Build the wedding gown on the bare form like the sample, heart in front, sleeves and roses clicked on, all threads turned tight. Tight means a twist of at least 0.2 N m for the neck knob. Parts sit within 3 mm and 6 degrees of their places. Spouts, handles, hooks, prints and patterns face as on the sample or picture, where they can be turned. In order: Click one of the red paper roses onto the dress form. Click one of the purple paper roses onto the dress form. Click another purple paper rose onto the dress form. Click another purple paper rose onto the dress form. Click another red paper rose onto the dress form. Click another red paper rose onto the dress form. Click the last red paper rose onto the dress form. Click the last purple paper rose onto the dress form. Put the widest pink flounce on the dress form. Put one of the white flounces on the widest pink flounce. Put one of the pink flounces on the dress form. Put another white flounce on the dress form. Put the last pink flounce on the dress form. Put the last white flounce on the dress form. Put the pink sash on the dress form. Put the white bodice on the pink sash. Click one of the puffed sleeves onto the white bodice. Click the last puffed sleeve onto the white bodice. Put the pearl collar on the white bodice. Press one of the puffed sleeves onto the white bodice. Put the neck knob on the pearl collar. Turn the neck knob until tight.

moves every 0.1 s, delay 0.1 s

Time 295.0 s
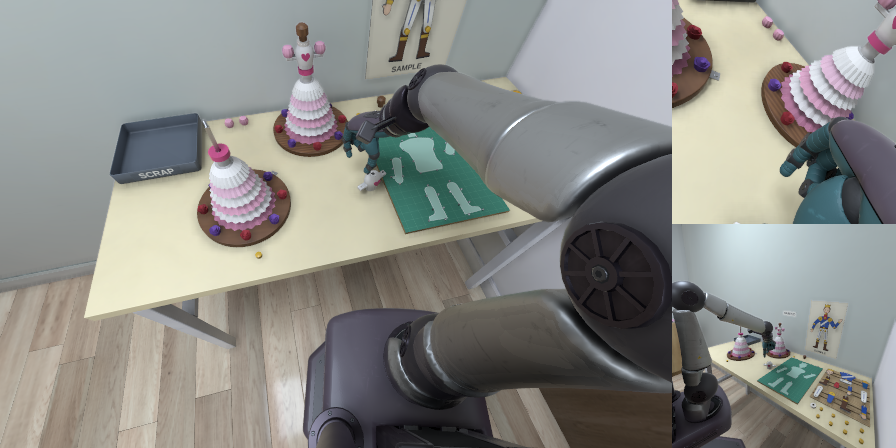C559 R516616354496600497438500578029t515516624i515577626m507543574r490541566l479539560e541528256

R517512501502500497500
hold
hold
hold
hold
hold
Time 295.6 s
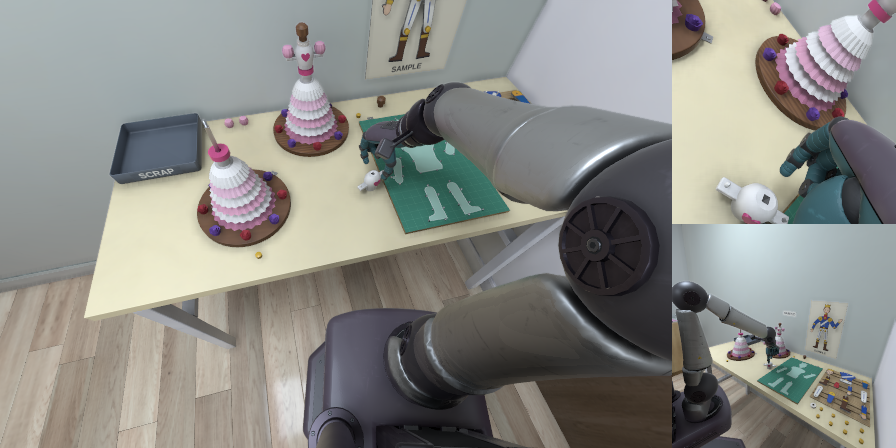C559 R524621355500600500438500578029t515516624i515577626m507543574r490541566l479539560e541528258

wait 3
R499508499
R499516499
R498521499
R499520499t500505500i500494500
R500515499
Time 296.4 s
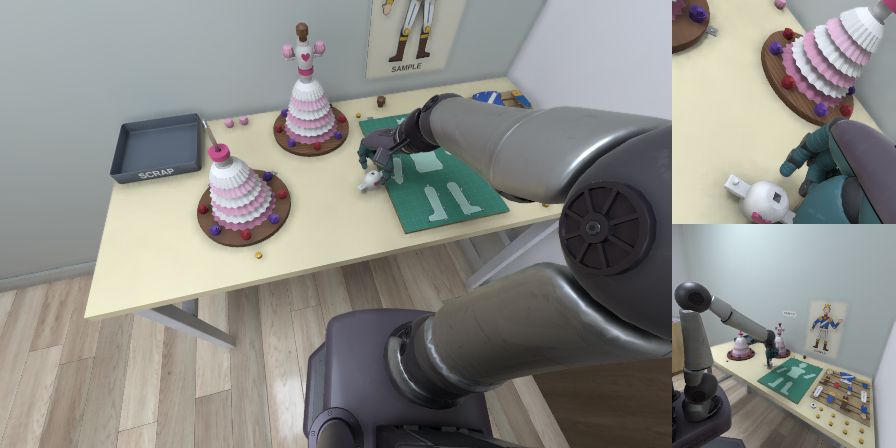C559 R524626355500600500438500578029t515516624i515577626m507543574r490541566l479539560e542528260

R500510499t500505500i500494500
Rt500504500i500493500
Rt500504500i500493500
Rt500504500i500493500
Rt500501500i500496499
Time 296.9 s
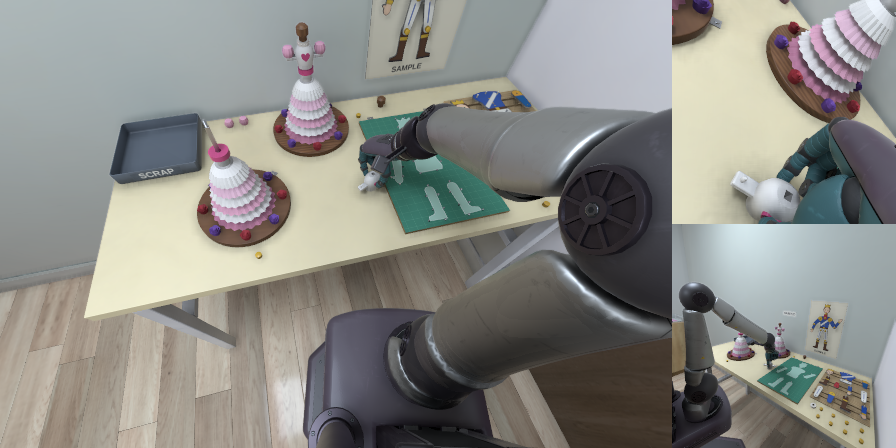C559 R523629355500600500438500578018t515522625i515568626m507543574r490541566l479539560e543529262

Rt500506499i501493498m500500499r500500499l500500499
Rt501511498i502489497m500500497r500500497l500500497
R499494500t501513497i502488497l501500497
R496483501500501500500t501514497i502487497m500500497r500500497
R487470503500502500500m500500497r500500497l501501497
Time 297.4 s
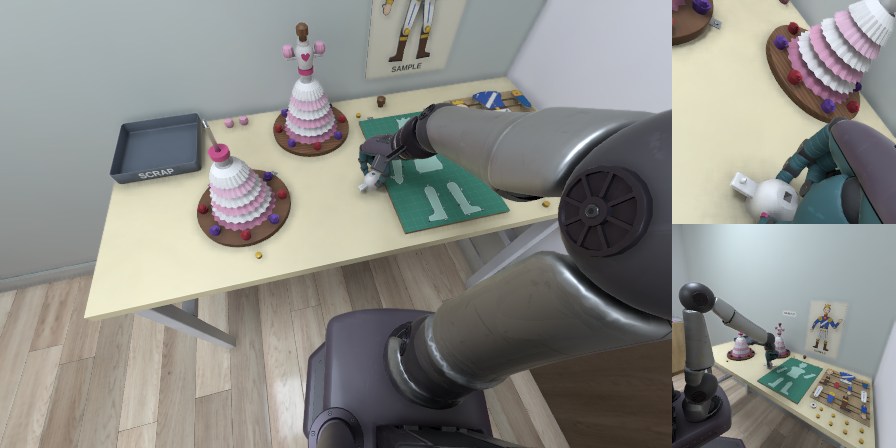C559 R523628355500600500438500579017t515523624i515566626m507543572r490541564l479539557e543529262

R476460505500504500500m500500497
R465454508500506500500t500512497m500500497r500500497l500500498
R458452509500507500500t501512497m500500497r500500497l500500498
R454451509500507500500
R453452509500507501500m500500497r500501497l500501498
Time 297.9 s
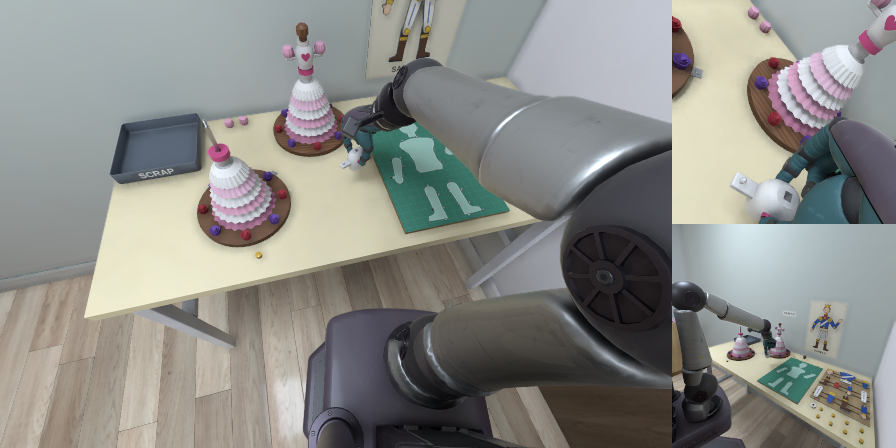C559 R511611358500600500444501583016t515523624i515566626m507544567r491540559l479539554e541528256

R452452508501507501500
R452452506500507501500
R452452504500508500500m500501498r499501499l500501499
R452452502500508500500
R451452500500508501500
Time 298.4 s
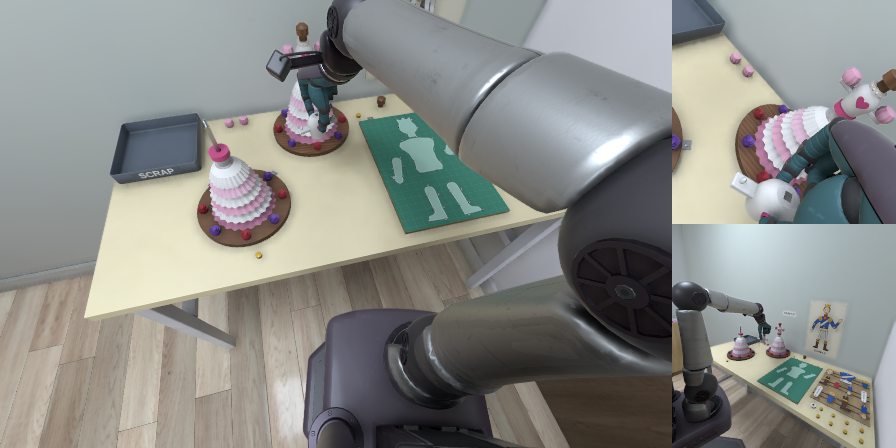C559 R490591361501600500452501588017t515523624i515566626m507544564r490542557l479541552e541528258

R451453497500507501500r500501499l500501499
R451454493500507501500e500503527
R452455487501507500500e497504528
R452458480501508500500
R453463472500508500500
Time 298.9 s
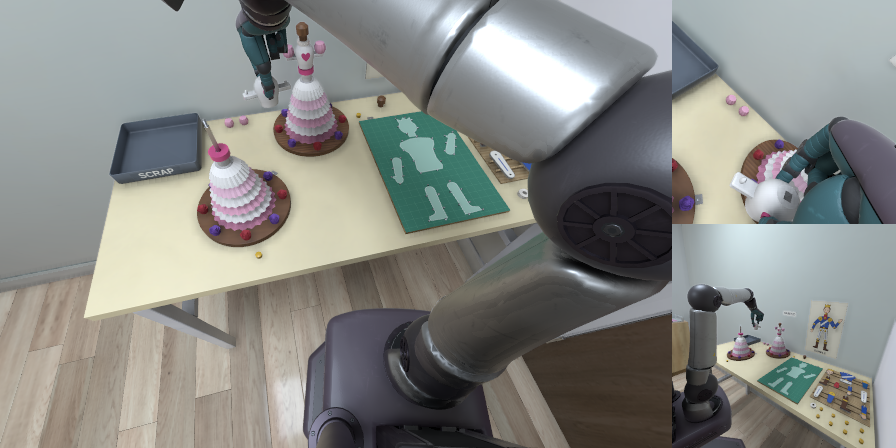C559 R469571359500600500462500592017t515523624i515566626m507545563r490543556l478542551e541529268

R454471465500507501500
R457481459500507501500
R464492460500506500500
R473501467500505500500
R484505479
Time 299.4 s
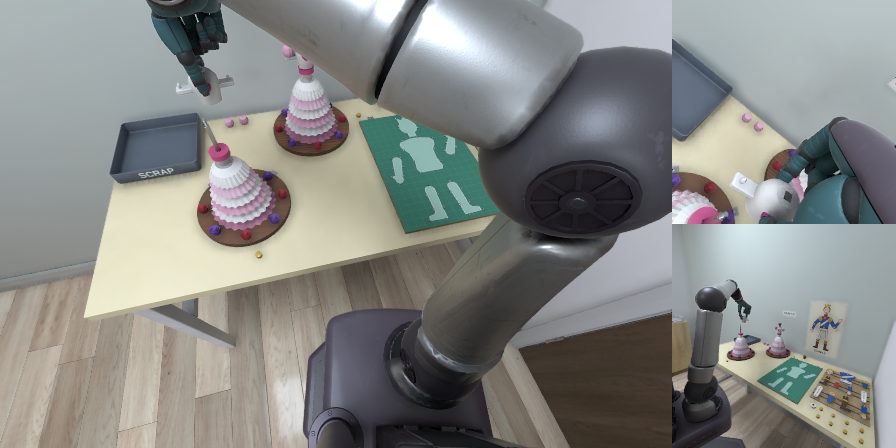C559 R450562344500600500472500596017t515523624i515566626m507545563r490543556l478542551e536530274

R493504489
hold
R500500498
hold
hold
R502506499500501500500
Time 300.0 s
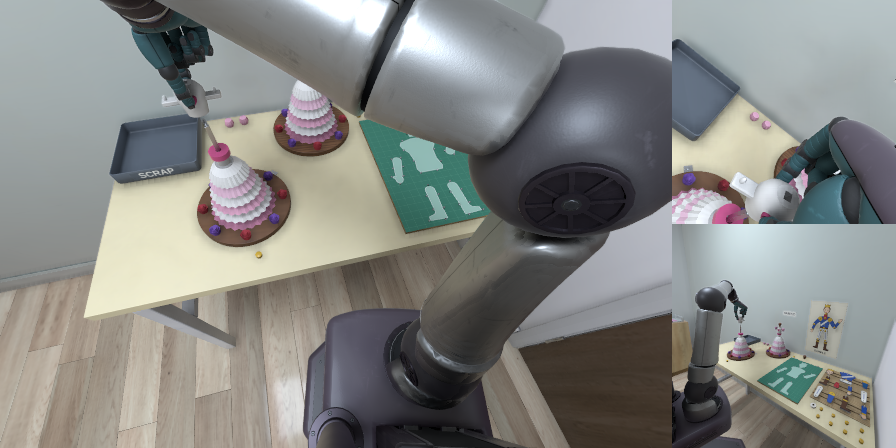C559 R447564340500600500473500596017t515523624i515566626m507545563r490543556l478542551e535530275

R502512498
R502516499
R502516499
R502515499
R501516499
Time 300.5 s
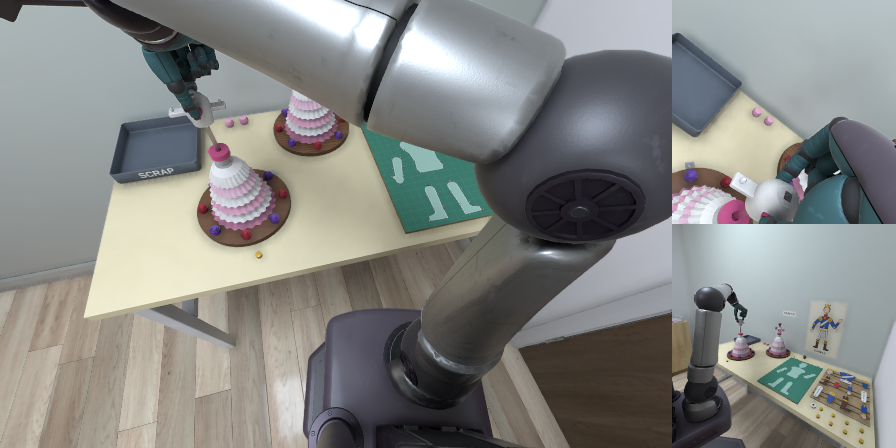C559 R448569340500600500474500597017t515523624i515566626m507545563r490543556l478542551e535530273

R501523499t502512497
R501530499
R501532499
R501528499
R501518499
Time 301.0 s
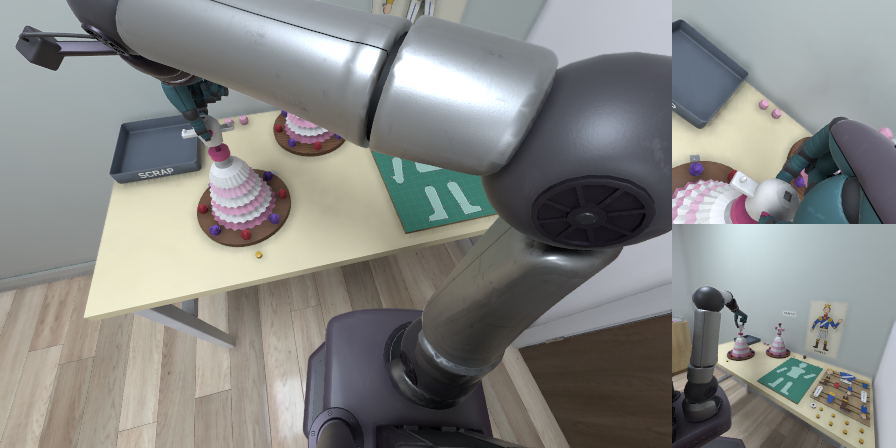C559 R448580340500600500474500597017t516523624i515566626m507545563r490543556l478542551e536530272

hold
hold
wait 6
R502499498t501506499i501494498
R502498498t500499500i500499500
R501497499t500498500i500502500
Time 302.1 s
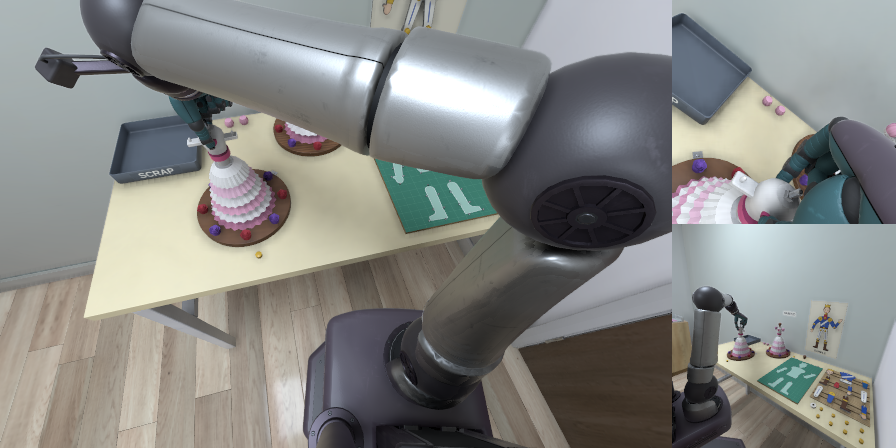C559 R448583340500600500474500597017t516523624i515566626m507545563r490543556l478542551e536530272

R501495499t500496500i500503500
R501486500t499494500i500508499m500499503r500499502l500499501
R501475501t499496500i500507499m500500506r500497503l501498505
R499465506500500501500t499501500i500503499m500498507r500498506l500498504
R498463512500499501500m499500506r500499504l501498506
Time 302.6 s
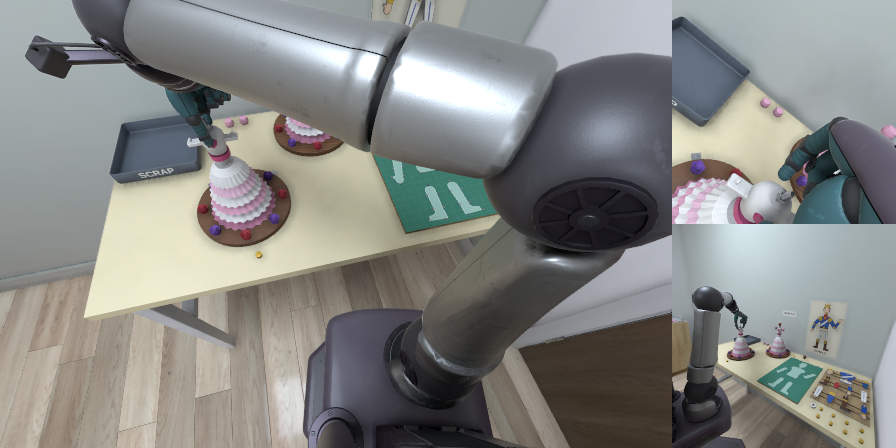C559 R448579340500600500474500597026t516518624i515574625m507544566r490541558l478541552e536530272

R494472522i500499500m499500505
R491486532500499501500r500500502l501500504
R487505543499499502500m500500502r500500502l500500502
R485519551499498502500r500500502
R483530554500498502500m500500501r500500502e482519546
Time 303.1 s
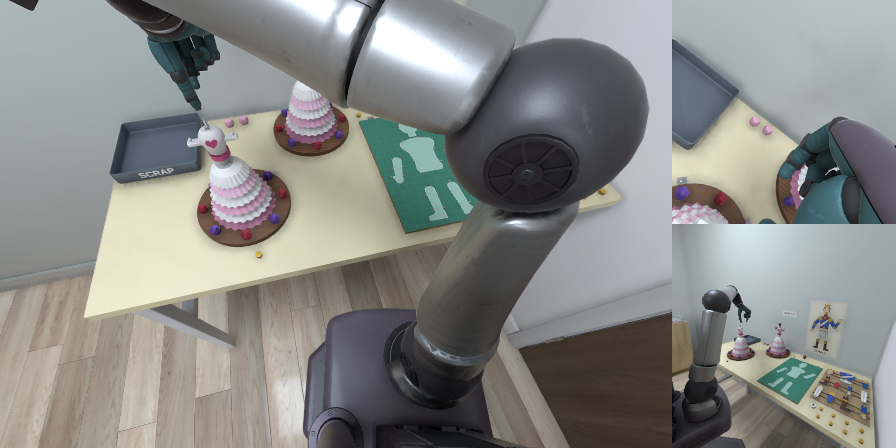C559 R444570351499600499473500596024t515520624i515574625m506543573r490540563l479539559e532532282

R482536553500498502500r500500502
R482540552500498502500r500500502
R482543550500498503500
R483544549
R483545549500498502500
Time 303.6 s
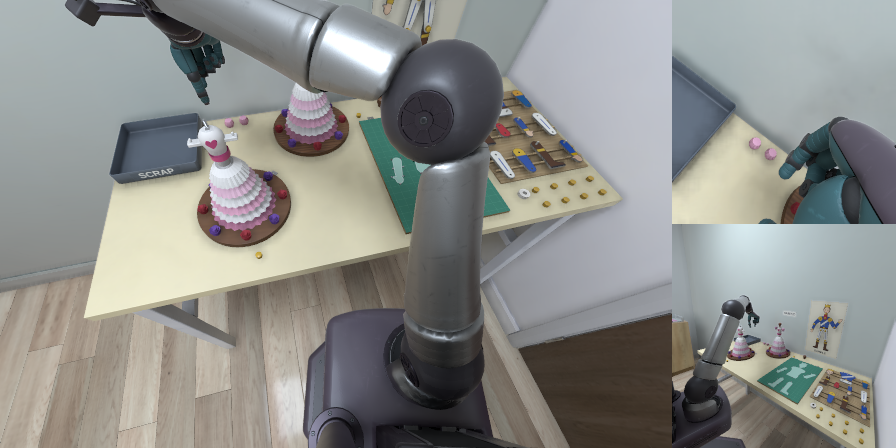C559 R437585373496600498470501595024t515520624i515574625m506543574r490540566l478539559e524542300

R484545549500498502500
R484545548500498503500
R486546548500498503500
R487546548500498502500
R489546546500498502500
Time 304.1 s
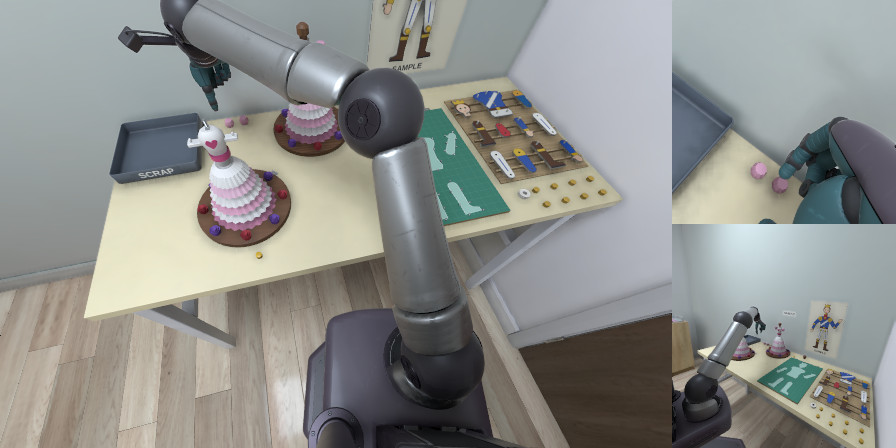C559 R429605394493600497467501594024t515520624i515574625m506543574r490540566l478539559e514557315

R490545541500498502500
R494539531
R496530520
R499517509501499501500
R501508503
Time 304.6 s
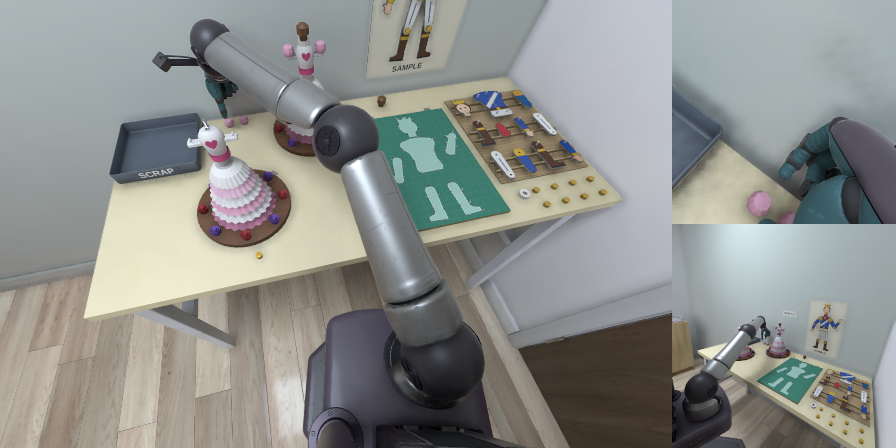C559 R425623410491600496465501594024t515520624i515574625m506543574r490540566l478539559e506575325

hold
hold
hold
R501507499
R501514499
